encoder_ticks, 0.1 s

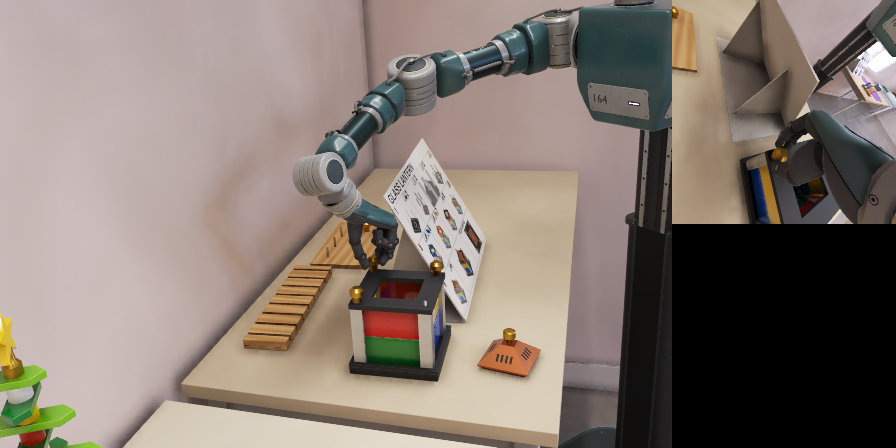R joints 83 16 -106 42 115 -106 -155, 577 -140 163, 0 0 -100, -100 0 0, 18, tips 14 28 124, 24 61 125, 7 61 125, -10 43 56, -22 42 51. Torso joints 817. Base. Camera 1222 891 714, -45 -81 -36, -85 51 -9
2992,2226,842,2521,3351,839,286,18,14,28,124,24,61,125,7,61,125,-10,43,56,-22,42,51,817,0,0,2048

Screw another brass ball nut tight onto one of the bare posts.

2981,2252,873,2524,3383,862,390,2,17,45,120,22,53,123,7,56,123,-10,42,56,-22,42,51,817,0,0,2048
